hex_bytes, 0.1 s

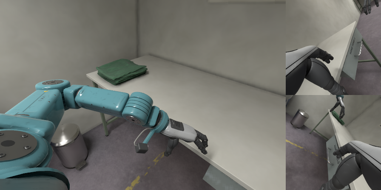R 443 456 -149, -2 97 24, -34 -24 91, 96, tips 15 -12 123, 21 104 125, 4 106 125. L 135 390 250, 24 97 0, -97 24 3, 96, tips 15 12 123, 22 -105 124, 4 -106 126. Base. Head 46 34. Camera 1288, 0 56 83, 100 0 0

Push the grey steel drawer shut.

done
